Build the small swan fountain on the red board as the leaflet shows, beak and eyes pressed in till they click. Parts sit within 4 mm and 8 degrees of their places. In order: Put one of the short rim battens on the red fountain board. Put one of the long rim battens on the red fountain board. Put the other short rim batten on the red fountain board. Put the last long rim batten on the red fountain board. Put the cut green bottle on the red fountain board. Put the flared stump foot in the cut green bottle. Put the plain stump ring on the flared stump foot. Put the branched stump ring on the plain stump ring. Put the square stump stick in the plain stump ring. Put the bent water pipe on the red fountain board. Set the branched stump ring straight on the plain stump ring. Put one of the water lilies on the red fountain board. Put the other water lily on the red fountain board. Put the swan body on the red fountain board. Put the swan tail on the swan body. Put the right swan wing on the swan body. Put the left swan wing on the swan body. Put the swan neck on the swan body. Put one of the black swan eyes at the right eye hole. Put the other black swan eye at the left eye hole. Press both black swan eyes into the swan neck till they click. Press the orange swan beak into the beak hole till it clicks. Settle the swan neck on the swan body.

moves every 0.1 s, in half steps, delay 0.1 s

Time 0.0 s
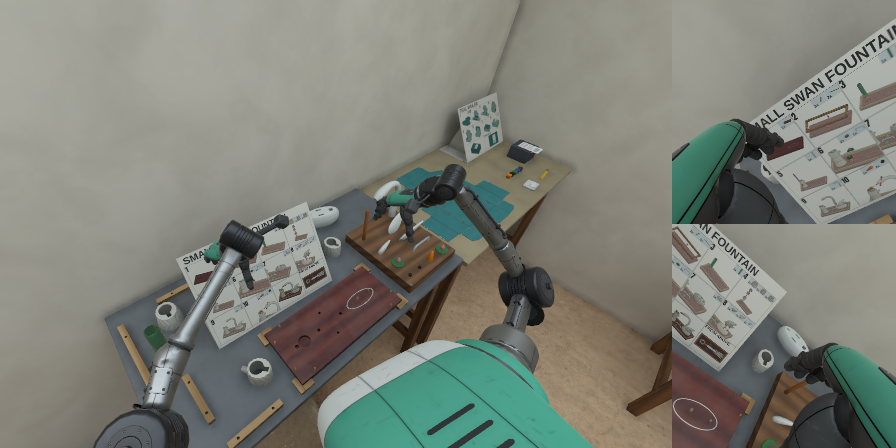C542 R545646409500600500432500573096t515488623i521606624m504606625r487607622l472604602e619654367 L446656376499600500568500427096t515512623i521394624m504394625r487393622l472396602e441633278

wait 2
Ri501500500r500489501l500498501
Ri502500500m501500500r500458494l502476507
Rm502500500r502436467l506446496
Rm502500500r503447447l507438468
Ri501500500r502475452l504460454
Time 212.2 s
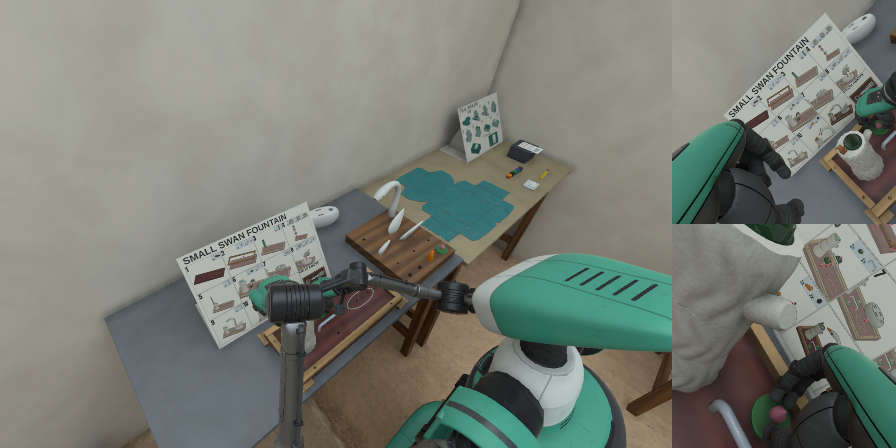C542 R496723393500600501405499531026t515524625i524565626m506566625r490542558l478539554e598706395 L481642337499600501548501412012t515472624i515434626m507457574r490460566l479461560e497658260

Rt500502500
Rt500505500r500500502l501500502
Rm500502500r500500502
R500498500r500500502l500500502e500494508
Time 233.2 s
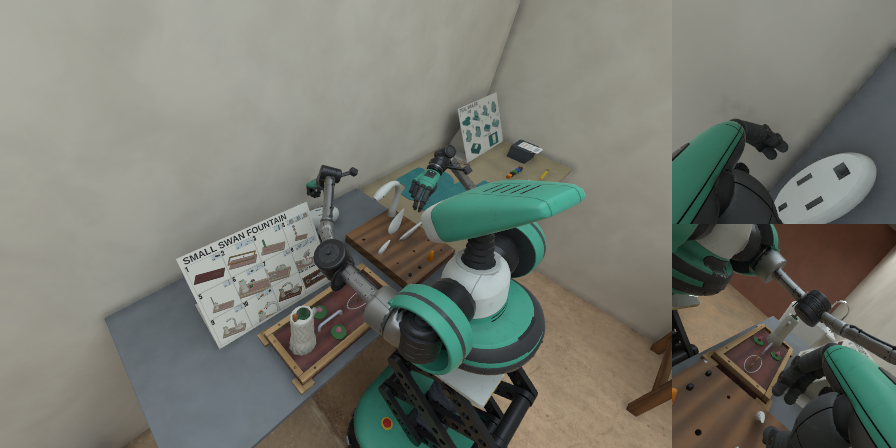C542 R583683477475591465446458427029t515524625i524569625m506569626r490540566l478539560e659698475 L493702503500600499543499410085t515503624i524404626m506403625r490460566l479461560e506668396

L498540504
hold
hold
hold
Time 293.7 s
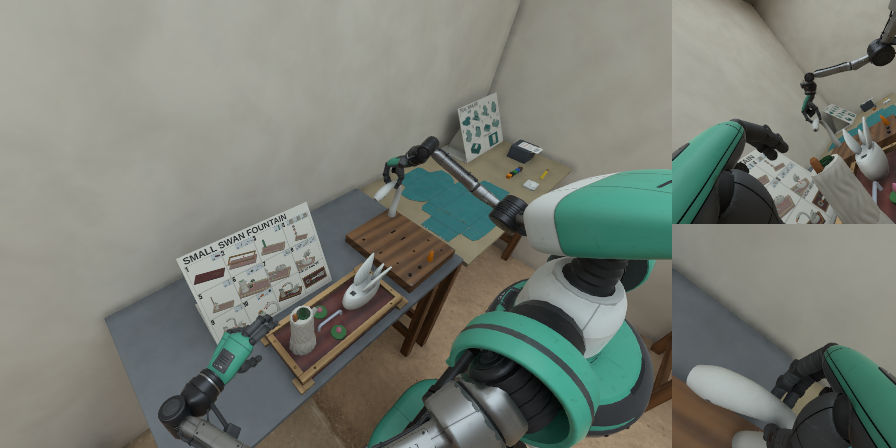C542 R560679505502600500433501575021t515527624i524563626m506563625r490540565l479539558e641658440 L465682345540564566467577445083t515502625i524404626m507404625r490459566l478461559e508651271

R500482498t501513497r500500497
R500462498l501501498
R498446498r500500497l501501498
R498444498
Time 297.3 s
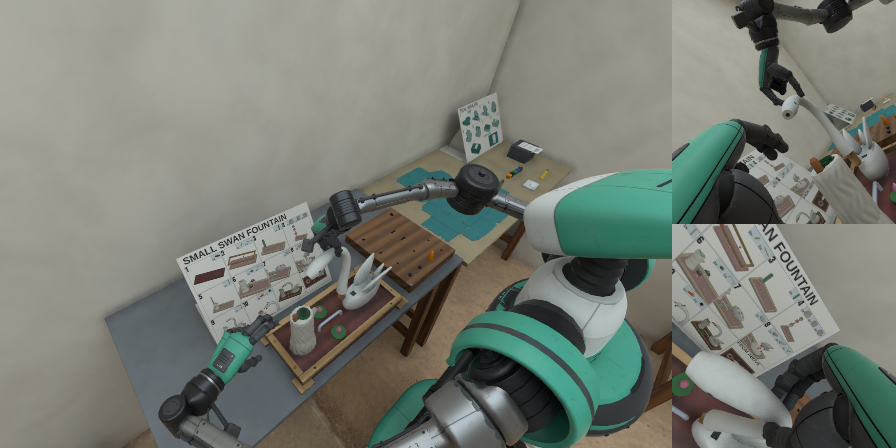C542 R504656396531595507435516574019t517528624i525562626m506561624r490542556l478542551e585612406 L465682345540564566467577445083t515502625i524404626m507404625r490459566l478461559e508651271

Rt500513496m500498499l501499501
Ri498493498
hold
Rt501512497m499497499l501499501
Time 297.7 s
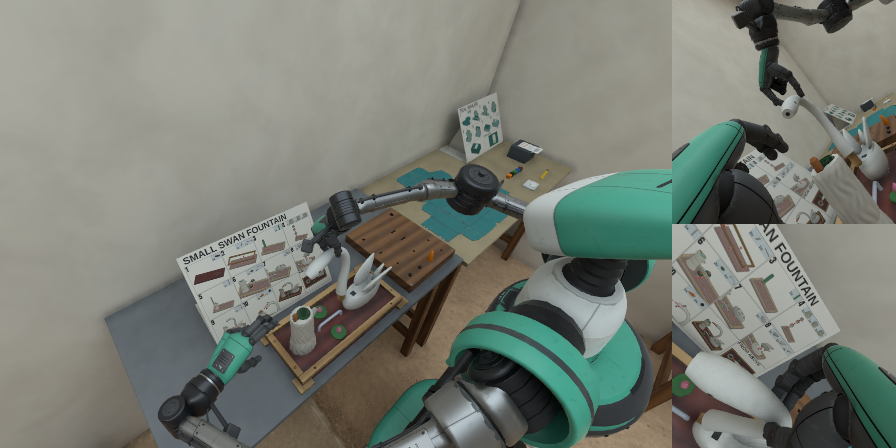C542 R504657396531595507435516574019t516528624i524562626m506562625r490543556l479541552e585612406 L465683345540564566467577445083t515502625i524404626m507404625r490459566l478461559e508651271

Rt502512497
hold
hold
hold
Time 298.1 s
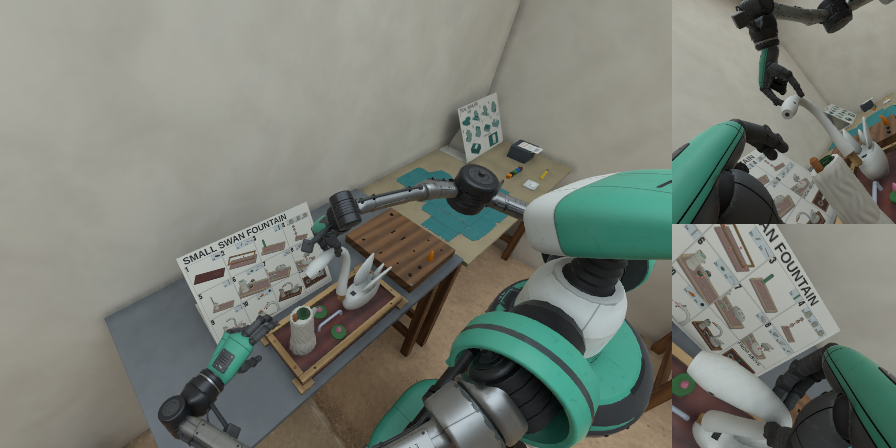C542 R504657396531595507435516574019t516529624i524563626m506562625r490542556l479540552e585612406 L465683345540564566467577445083t515502625i524404626m507404625r490459566l478461559e508651271

hold
hold
R508498504
R518496510
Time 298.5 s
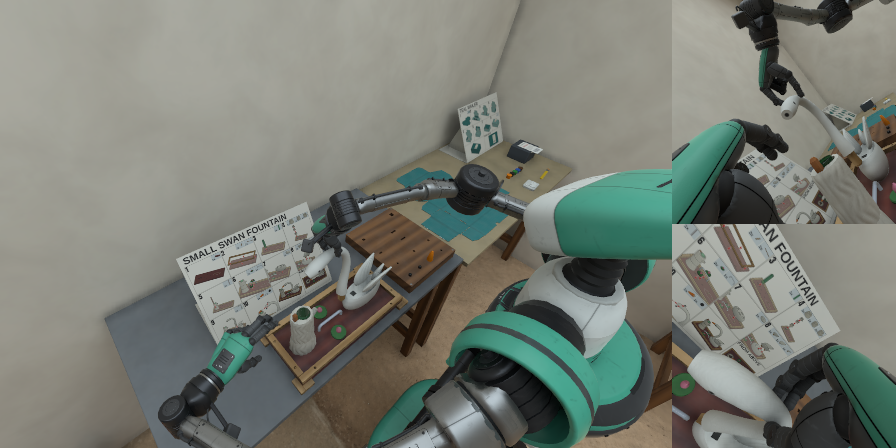C542 R504657396531595507435516574019t516529624i524563626m506562625r490542556l479540552e585612406 L465683345540564566467577445083t515502625i524404626m507404625r490459566l478461559e508651271

R520496513
R520496513
R520496513
R520496511
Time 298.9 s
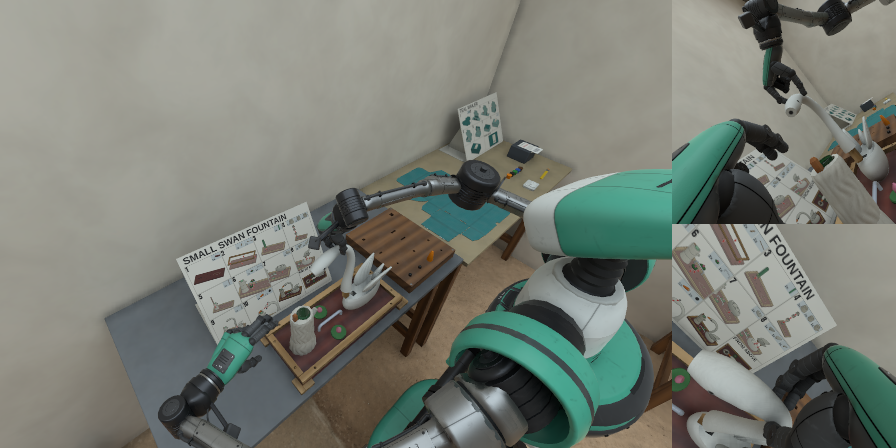C542 R508656398531595507435515574019t516529624i524563626m506562625r490542556l479540552e588612411 L465682345540564566467577445083t515502625i524404626m507404625r490459566l478461559e508651271

R520496511
R520496513
R520498513
R518498512
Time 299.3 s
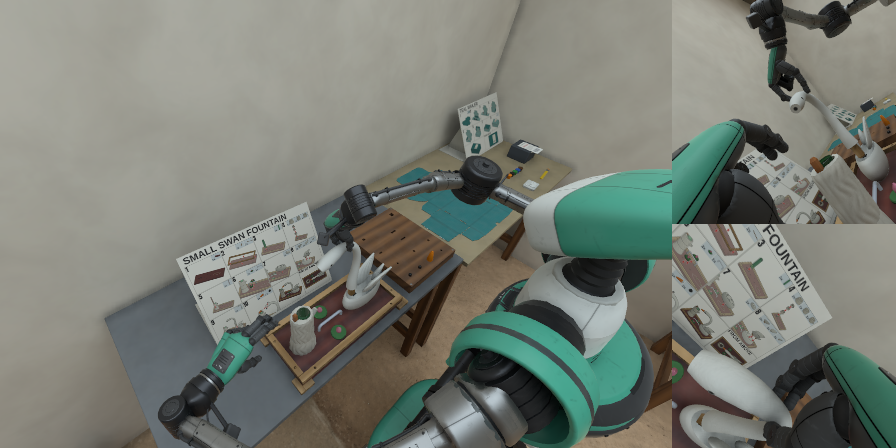C542 R512656401531595507435515574019t516529624i524563626m506562625r490542556l479540552e591612416 L465683345540564566467577445083t515502625i524404626m507404625r490459566l478461559e508651271

R512496506
hold
hold
hold
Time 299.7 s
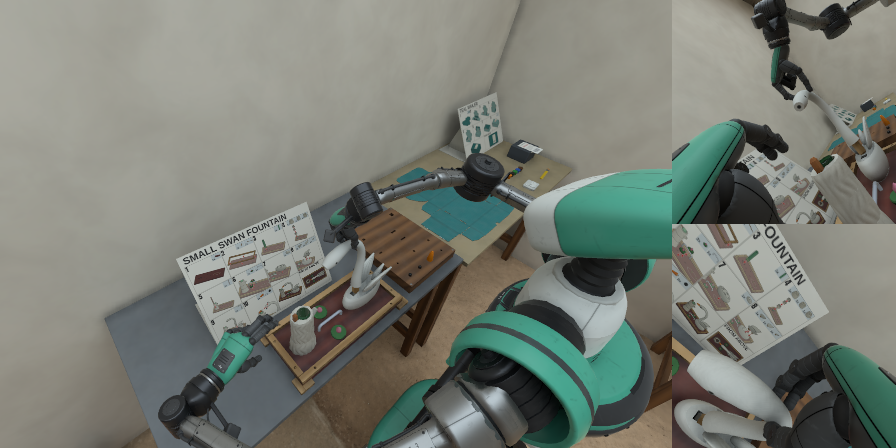C542 R515656402531595507435515574019t516529624i524563626m506562625r490542556l479540552e593612419 L465682345540564566467577445083t515502625i524404626m507404625r490459566l478461559e508651271

R496498496
R494498492
hold
hold
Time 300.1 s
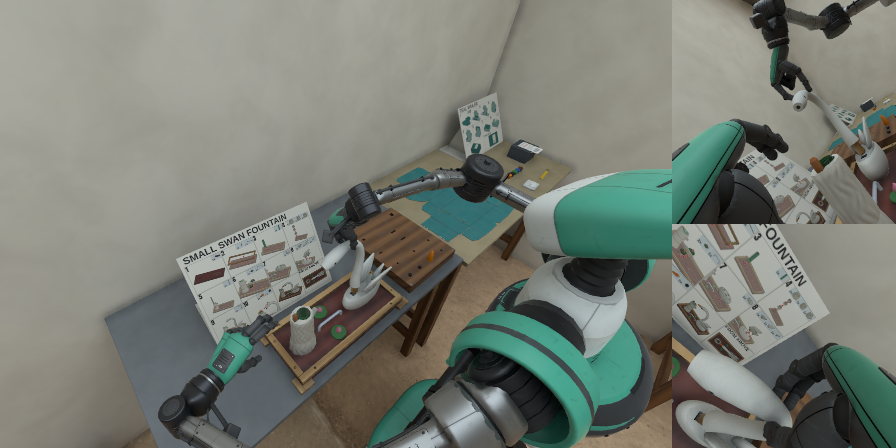C542 R514656402531595507435516574019t516529624i524563626m506562625r490542556l479540552e592612418 L465682345540564566467577445083t515502625i524404626m507404625r490459566l478461559e508651271

hold
hold
R504498506
R506498512
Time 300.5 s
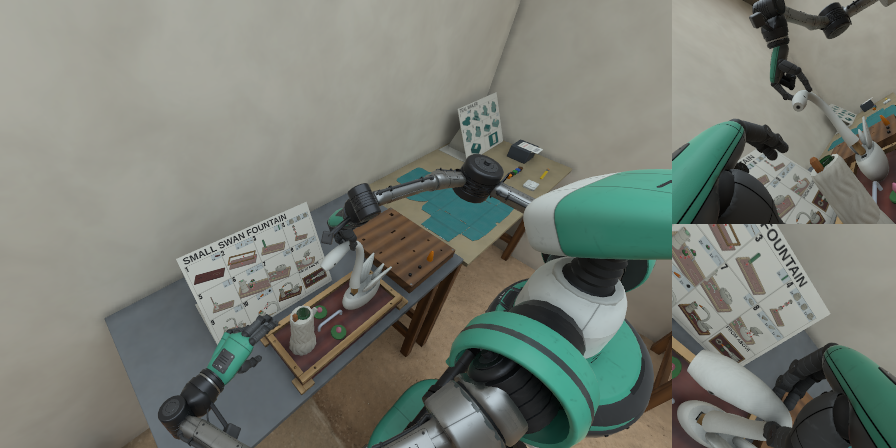C542 R514656401531595507435515574019t516529624i524563626m506562625r490542556l479540552e592612418 L465683345540564566467577445083t515502625i524404626m507404625r490459566l478461559e508651271

hold
R502498502
R502498500
hold
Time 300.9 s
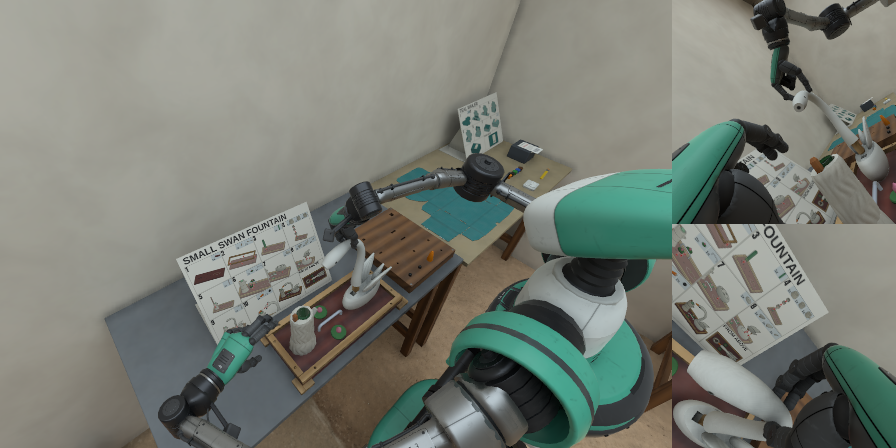C542 R515656403531595507435515574019t516529624i524563626m506562625r490542556l479540552e593612419 L465682345540564566467577445083t515502625i524404626m507404625r490459566l478461559e508651271

R500498500
R496498494
R494500488
R494500490
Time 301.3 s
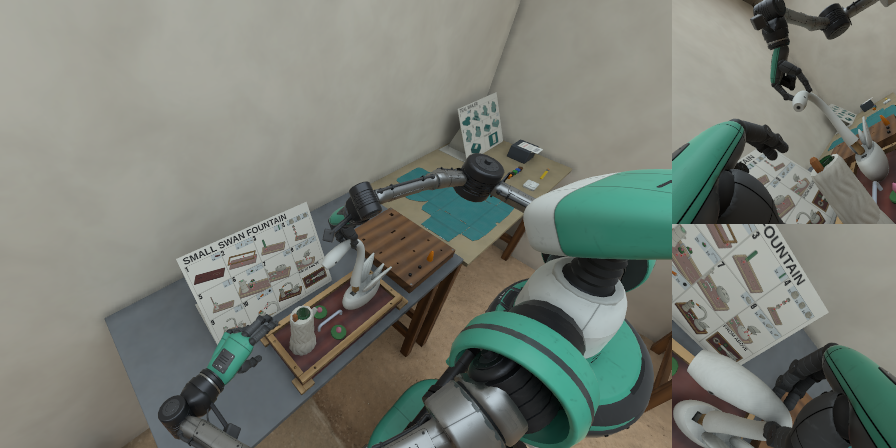C542 R514656403531595507435516574019t516529624i524563626m506562625r490542556l479540552e593612419 L465682345540564566467577445083t515502625i524404626m507404625r490459566l478461559e508651271

R498498496
hold
hold
R506496506
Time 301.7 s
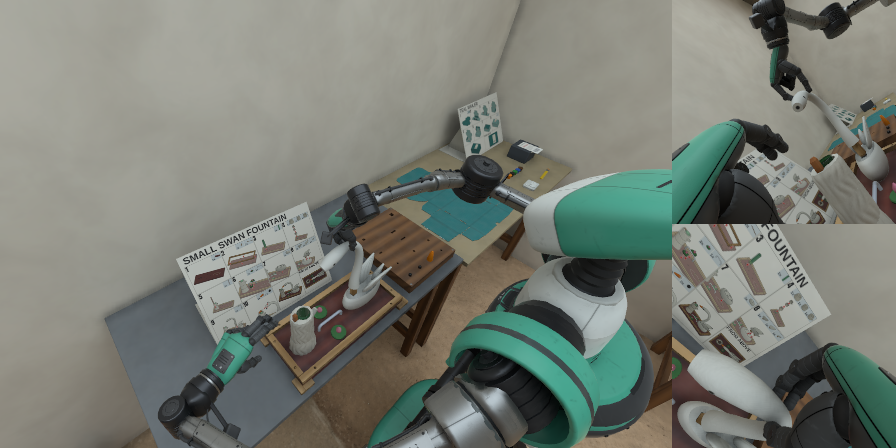C542 R514656401531595507435516574019t516529624i524563626m506562625r490542556l479540552e592612418 L465683345540564566467577445083t515502625i524404626m507404625r490459566l478461559e508651271

R508496510
R506498508
R504498502
hold
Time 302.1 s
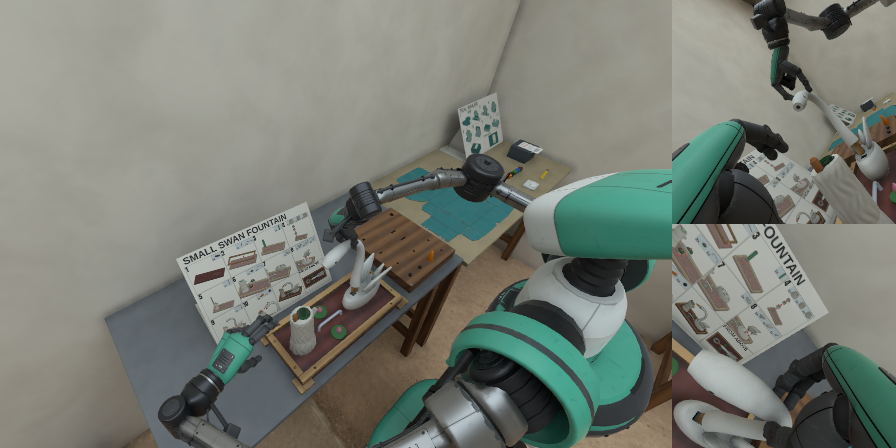C542 R515656403531595507435515574019t516529624i524563626m506562625r490542556l479540552e593612419 L465682345540564566467577445083t515502625i524404626m507404625r490459566l478461559e508651271

hold
R496498496
R494498492
hold
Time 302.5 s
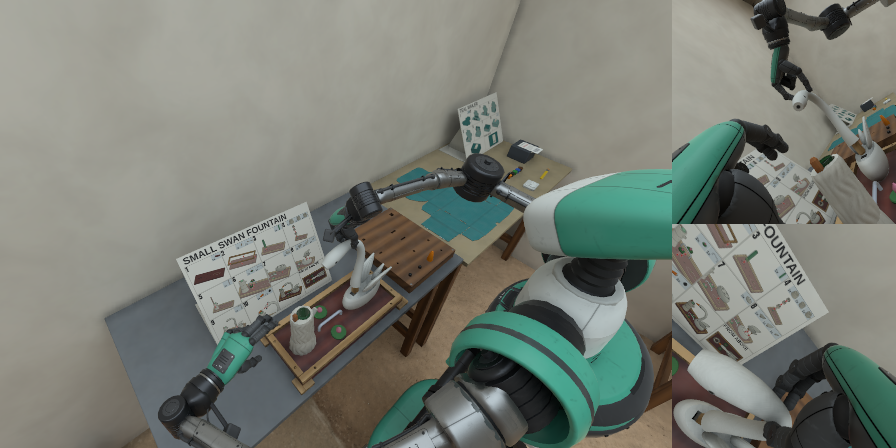C542 R514656403531595507435515574019t516529624i524563626m506562625r490542556l479540552e593612419 L465682345540564566467577445083t515502625i524404626m507404625r490459566l478461559e508651271

hold
R500498500
hold
hold
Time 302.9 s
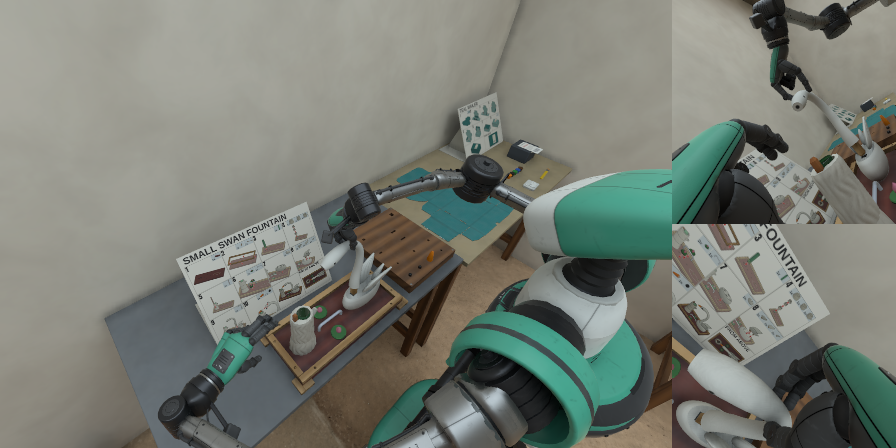C542 R514656402531595507435515574019t516529624i524563626m506562625r490542556l479540552e592612418 L465683345540564566467577445083t515502625i524404626m507404625r490459566l478461559e508651271

R506498506
R508498510
R506498508
hold
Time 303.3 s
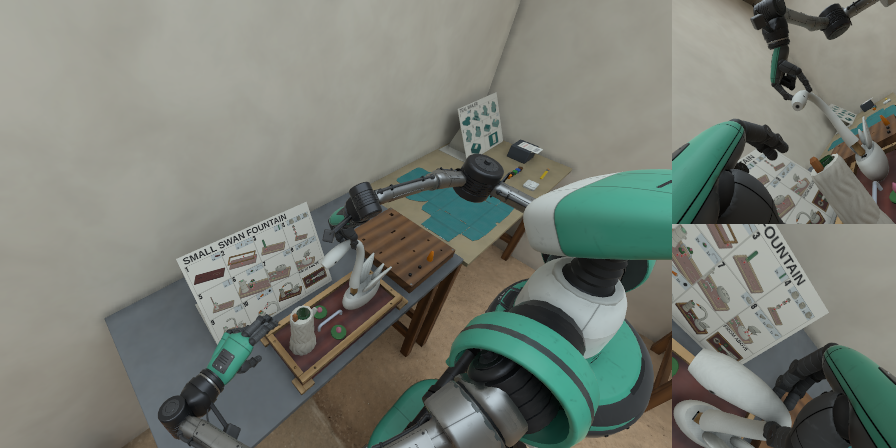C542 R515656403531595507435515574019t516529624i524563626m506562625r490542556l479540552e593612419 L465683345540564566467577445083t515502625i524404626m507404625r490459566l478461559e508651271

R502498500
hold
hold
R498498496
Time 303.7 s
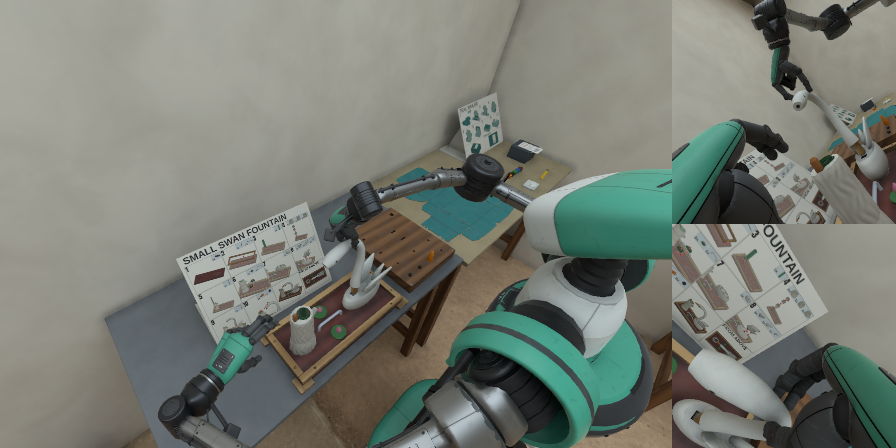C542 R515656403531595507435515574019t516529624i524563626m506562625r490542556l479540552e593612420 L465683345540564566467577445083t515502625i524404626m507404625r490459566l478461559e508651271

R494498492
hold
R498498496
hold
